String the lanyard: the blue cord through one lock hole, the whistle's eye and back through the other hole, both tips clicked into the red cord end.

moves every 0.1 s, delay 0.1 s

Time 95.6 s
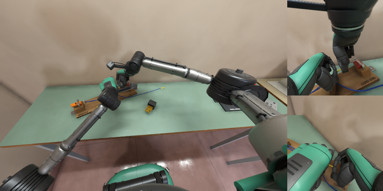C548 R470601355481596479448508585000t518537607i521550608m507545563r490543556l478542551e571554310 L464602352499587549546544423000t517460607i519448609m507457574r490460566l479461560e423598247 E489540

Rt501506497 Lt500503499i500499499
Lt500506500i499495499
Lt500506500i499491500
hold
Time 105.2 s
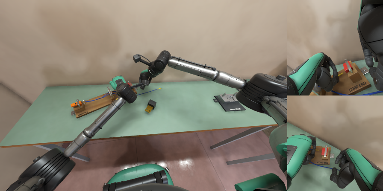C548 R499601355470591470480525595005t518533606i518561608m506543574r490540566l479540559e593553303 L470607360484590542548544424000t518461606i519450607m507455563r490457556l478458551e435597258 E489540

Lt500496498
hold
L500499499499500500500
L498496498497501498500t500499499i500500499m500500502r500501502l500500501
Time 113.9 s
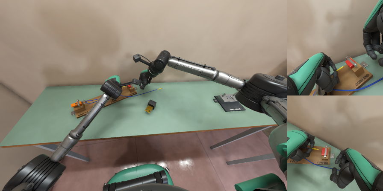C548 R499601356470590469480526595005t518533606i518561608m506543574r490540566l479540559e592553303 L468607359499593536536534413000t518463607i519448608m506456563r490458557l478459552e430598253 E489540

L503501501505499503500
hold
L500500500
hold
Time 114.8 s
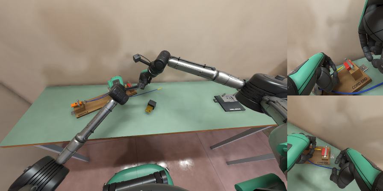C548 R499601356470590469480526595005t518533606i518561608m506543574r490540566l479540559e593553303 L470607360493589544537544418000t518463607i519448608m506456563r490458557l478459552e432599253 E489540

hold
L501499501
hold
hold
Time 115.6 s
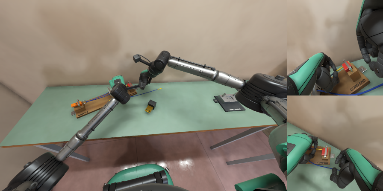C548 R499602356470590469480526595005t518533606i518561608m506543574r490540566l479540559e593553303 L471607361493589544537544418000t517463607i519448608m506456563r490458557l478459552e431597255 E489540

L506500502500498500500t504477484i505520483r500499500l500499500
L508500502500498500500m500499499
L508500502r500499499l500500499
L508499502500499500500l500500499
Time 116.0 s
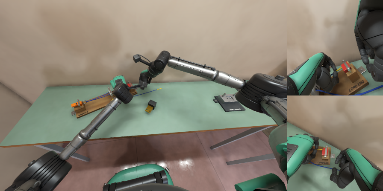C548 R499602356470590469480526595005t518533606i518561608m506543574r490540566l479540559e593553303 L473607362491590544539543419000t517463607i519448608m506456564r490457557l478458552e434597256 E489540

L508499502500499500500
L507500501500499500500
hold
L505500501
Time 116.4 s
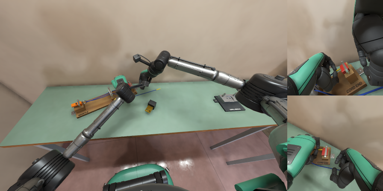C548 R499602356470590469480526595005t518533606i518561608m506543574r490540566l479540559e593553303 L474607362490589544541544420000t516462607i519448609m506455563r490457556l478458551e436597257 E489540

hold
hold
hold
hold
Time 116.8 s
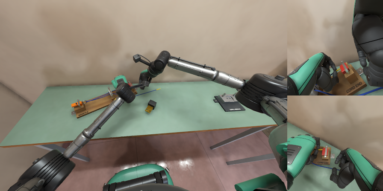C548 R499602356470590469480526595005t518533606i518561608m506543574r490540566l479540559e593553303 L474607362490589544541544420000t516462607i519448609m506455563r490457556l478458551e436597257 E489540

L502499500
L499499499
L498499499
hold
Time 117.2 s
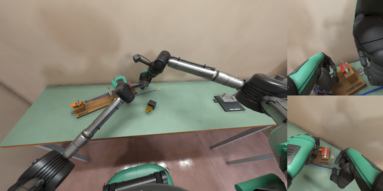C548 R499602356470590469480526595005t518533606i518561608m506543574r490540566l479540559e593553303 L473607362491589544541544420000t516462607i519448609m506455563r490457556l478458551e435597256 E489540

hold
Li505520483
Lt503484489i503514488m500500502r500501501l500501501
Lt502495496i501501495m500501503r500502506l501501502
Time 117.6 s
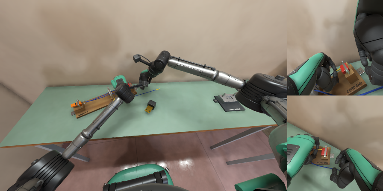C548 R499602356470590469480526595005t518533606i518561608m506543574r490540566l479540559e592553303 L473607362490589544541543420000t517462607i519448609m506455563r490457556l478458551e435597256 E489540

Lt501504500i499492498m500502508r500502508l501502507
Lt501506501i499491499m500501509r500502507l501501505
L500499499t500507501i498491501m500501507r500501505l500501503
Lt500503500i499496501r500500502l500500502
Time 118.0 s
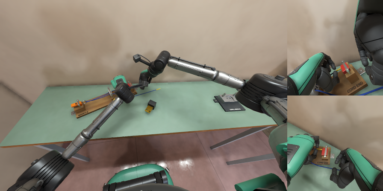C548 R499602356470590469480526595005t518533606i518561608m506543574r490540566l479540559e592553303 L473607362490589544541544420000t518463606i519444606m506457569r490459563l479460556e435597256 E489540

Li500500501m500500502
R501499500 L500499499l500500502
R503496501 L501495497i500501500
R509492501 L502490495
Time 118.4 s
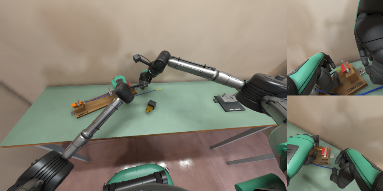C548 R499601356470590469480526595005t518533606i518561608m506543574r490540566l479540559e593553303 L473606361490589544541543420005t518468606i518439608m506457574r490459566l478460559e435597256 E489540

R524490501501500500500 L508483490e499497505
R538489501502500500500 L515479487498500499500e497492512
R549489501502500500500 L526487494495501496500e510491517
R553489501502500500500 L536499504491501493500e526492518
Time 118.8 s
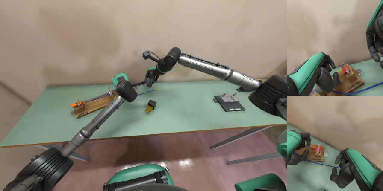C548 R511597356470591471481524595005t518533606i518561608m506543574r490540566l479540559e600551299 L478599357492590542541542419005t518468606i518439608m507457574r490459566l478460559e434596259 E489540

R554491501502500500500 L541508509489501491500e535492518
R554490501502499501500 L543510511489502490500e530487520
R554490501502499500500 L543511511489502490500e521479525
R554489501502500500500 L542510511489502491500e516472528
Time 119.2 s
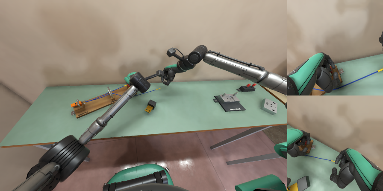C548 R535593357470592475480520596005t518533606i518561608m506543574r490540566l479540559e613546287 L496603361505596527544522413005t518468606i518439608m507457575r490459566l478460559e446592266 E489540

R554490501502500500500 L541511510489502491500e515470527
R551491500502500500500 L540513509489501491500e516470523
R533494500 L535516508493501494500e516475518
R513497501 L528518506e515480512
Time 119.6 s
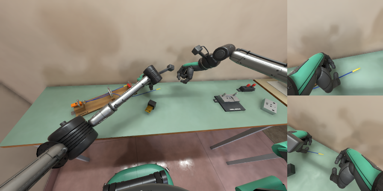C548 R556589358470593478480517597005t518533606i518561608m506543574r490540566l479540559e622541274 L514609365518598512544503410005t518468606i518439608m507457575r490459566l478460559e453579278 E489540

R502499500 L520517505500500499500e511485508
L513512503500500499500e508489505
L506507501e503495502
hold
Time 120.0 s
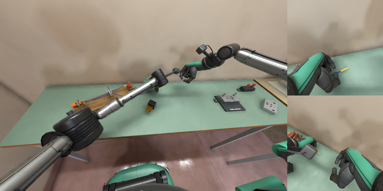C548 R558589358470593478480517597005t518533606i518561608m506543574r490540566l479540559e623540273 L522615366519598511544501410005t518468606i518439608m507457575r490459566l478460559e459572282 E489540

hold
hold
L504502503500501500500
L508505505501503499500e506494502
L508506504e504493503
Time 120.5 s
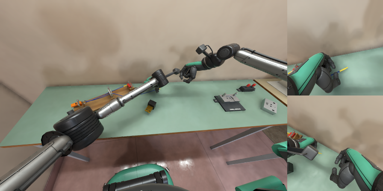C548 R558589358470593478480517597005t518533606i518561608m506543574r490540566l479540559e623540273 L523616367519598511543501410005t518468606i518439608m507457575r490459566l478460559e460571282 E489540

L505506502e503495502
L502504501500501500500
L500500501
hold
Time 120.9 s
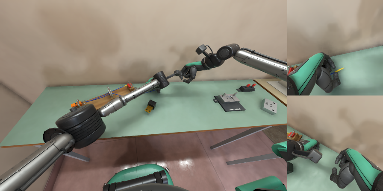C548 R558589358470593478480517597005t518533606i518561608m506543574r490540566l479540559e623540273 L525618368520597511541502409005t518468606i518439608m507457575r490459566l478460559e462569283 E489540

hold
L500500499
L500501499
L500503499e499497502
L501503500e499496503
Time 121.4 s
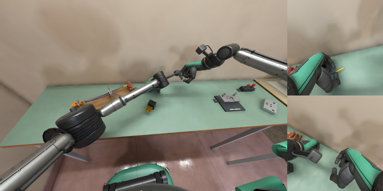C548 R558589358470593478480517597005t518533606i518561608m506543574r490540566l479540559e623540273 L525618368520597511541502409005t518468606i518439608m507457575r490459566l478460559e461569283 E489540

L500503500e499496502
L500503500e499497502
L500499500e500501499
hold
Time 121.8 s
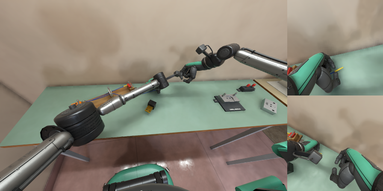C548 R558589358470593478480517597005t518533606i518561608m506543574r490540566l479540559e623540273 L525619369520597511541502409004t518467606i518439608m507457575r490459566l478460559e461568284 E489540

L500500500
hold
hold
R500500500
Lt499500500
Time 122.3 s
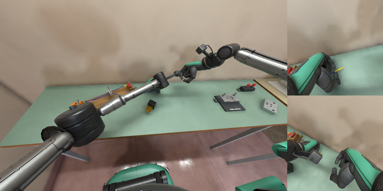C548 R558589358470593478480517597005t518533606i518561608m506543574r490540566l479540559e623540273 L525619368520597511541502409004t518467606i518439608m507457575r490459566l478460559e461568283 E489540

L500499500
Lt499496500i500504500e498496502
Li501505500
Li501505500
L500499499t501498500i501505500
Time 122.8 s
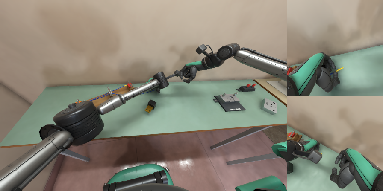C548 R558589358470593478480517597005t518533606i518561608m506543574r490540566l479540559e623540273 L525619368520597511541502409000t517465606i518442608m507457575r490459566l478460559e461567284 E489540

Li500505500
Lt500498500i500505500
Lt500498500
Lt500500499i500501499
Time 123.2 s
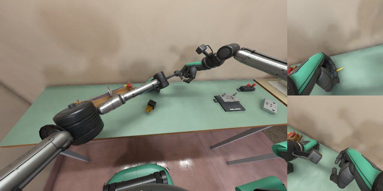C548 R558589358470593478480517597005t518533606i518561608m506543574r490540566l479540559e623540273 L525619368520597511541502409000t518463607i519447609m507457575r490459566l478460559e461567284 E489540

Lt501498498i501503498m500500498r500500499l501500499
Lt501496497i501505496m500500497r500500497l501500497
Li501504497m500500497
Lt500495498i501505498m500500497r500500497
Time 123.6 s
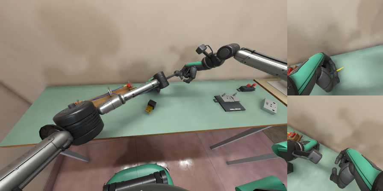C548 R558589358470593478480517597005t518533606i518561608m506543574r490540566l479540559e623540273 L525619368520597511541502409000t518463606i519448608m507457572r490459564l479460557e461567284 E489540

Lm500500497r500500497l500500498
Lm500500497l500500498
Li500505497m500500497r500500497l500499498
L500496500
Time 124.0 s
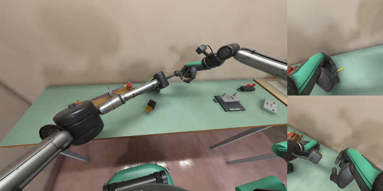C548 R558589358470593478480517597005t518533606i518561608m506543574r490540566l479540559e623540273 L525619368520597511541502409000t518463607i520448609m507457569r491460561l479460555e461567284 E489540

L500489500m500500497r499500497l500499498e496492504
R495501499 L495482498501500500500e486487508
R484503499 L483480492504501501500m500500497r500499498l500499498e468491507
R472505499499500500500 L469482486508502503500e453500503
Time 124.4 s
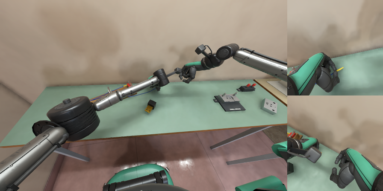C548 R556589358470593478480517597005t518533606i518561608m506543574r490540566l479540559e623541273 L524613368520597513541503409000t518463607i519448609m507456565r490460558l478459553e458565286 E489540

R461507499498500499500 L457485481511502504500e442505497
R455509498498500499500 L451488478512503504500m500499499r499499499l500500499e438505491
R453509498 L450489477513503504500e439503485
R454509498498500500500 L450489477513503504500e443500481
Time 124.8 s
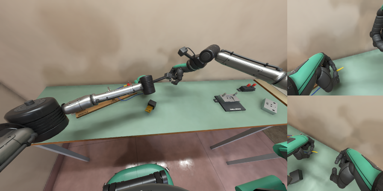C548 R540592357470592475480520596005t518533606i518561608m506543574r490540566l479540559e618544281 L506607360515595528537521409000t518463607i519448609m507456564r490458557l478458551e435565284 E489540

R454509498 L450489476513503504500m500499499r500499499e445498477
R454510498499500500500 L451491479512501505500e452497475
R454510498499500500500 L452496486509495504500e464499477
R454509498498500500500 L457502495506490502500e478501483
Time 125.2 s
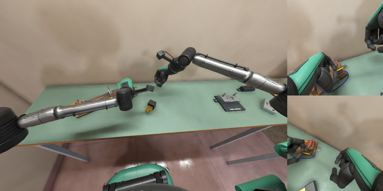C548 R520597356470592473480522595005t518533606i518561608m506543574r490540566l479540559e609549292 L485603351510589545533539414000t518463607i519448609m507455563r490457556l478458551e412565275 E489540

R455509498 L466509505503486501500e493504493
R458509498499500499500 L477511512501487501500
R467507499499500499500 L490510513500493501500
R478504499 L499505510
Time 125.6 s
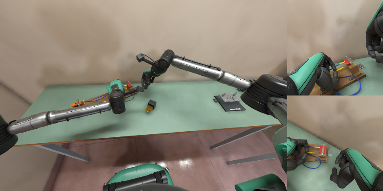C548 R503600355471591470480525595005t518533606i518562608m506543574r490540566l479540559e596553301 L472605353501587549546543422000t518463607i519448609m507455562r490457556l478459551e407566271 E489540

R490501499 L501502505
hold
hold
hold
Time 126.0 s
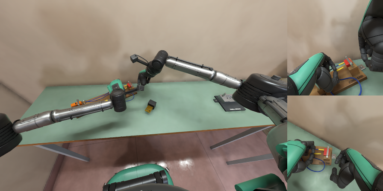C548 R497601355471591470480525595005t518533606i518561608m506543574r490540566l479540559e591554303 L471607356500587549547543423000t518463607i519448609m507455562r490457556l478459551e408567272 E489540

hold
hold
R500500499
hold
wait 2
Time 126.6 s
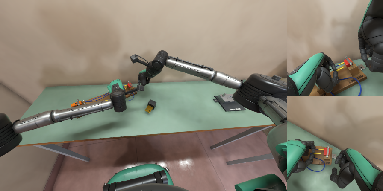C548 R497601355471591470480525595005t518533606i518561608m506543574r490540566l479540559e591554303 L471607356500587549547543423000t518463607i519448609m507455562r490457556l478459551e408567272 E489540

L502498502500502500500
L504497503500503501500
L505497504500503501500
L506499503
L504499502
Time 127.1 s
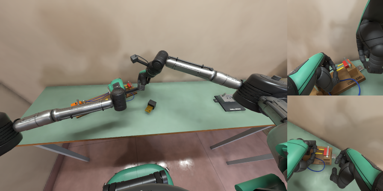C548 R497601355471591470480525595005t518533606i518561608m506543574r490540566l479540559e591554303 L473606357501587549544544422000t518463607i519448609m507455562r490457556l478459551e409566272 E489540

L502500502
L502500501
hold
hold
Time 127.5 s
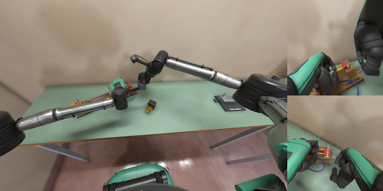C548 R497601355471591470480525595005t518533606i518561608m506543574r490540566l479540559e591554303 L474606358501587549543544421000t517463607i519448609m507455562r490457556l478459551e410566273 E489540

hold
L502500500t501489494i502510493m500501502r500500501l501500501
L503500501500499500500t503482489i504516488
L505500501t504478485i505519484
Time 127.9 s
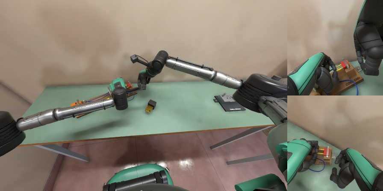C548 R497601355471591470480525595005t518533606i518561608m506543574r490540566l479540559e591554303 L474606358501587549543544421000t517463606i519448608m507455563r490457556l478458551e410566273 E489540

L506500501500498500500m500500499
L507499502500498500500i505520484m500499499r500500499l500500499
L508499503500498500500
L508500503500498500500t504478485r500499499
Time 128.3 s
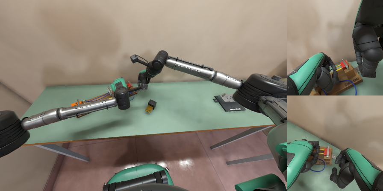C548 R497601355472591470480525595005t518533606i518561608m506543574r490540566l479540559e591554303 L475606358500587549545544422000t517462606i519448609m507456564r490457557l479458552e412567274 E489540

L508500502
L505500501500499500500
hold
hold
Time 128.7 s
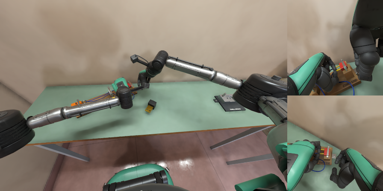C548 R497601355472591470480525595005t518533606i518561608m506543574r490540566l479540559e591554303 L476606359498587549548544424000t517462607i519448609m507455563r490457556l478458551e414568275 E489540

hold
L502500500
L499500499
L499500499
L499500499
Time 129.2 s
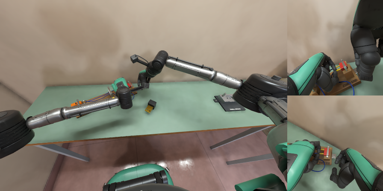C548 R497601355471591470480525595005t518533606i518561608m506543574r490540566l479540559e591554303 L476606358499587549548544424000t517462607i519448609m507455563r490457556l478458551e414568275 E489540

hold
hold
Lt503480487i504518485l500500501
Lt502490493i502508492m500500502r500500503l501501503
Lt501501498i500496497m499501506r500504506l501502507
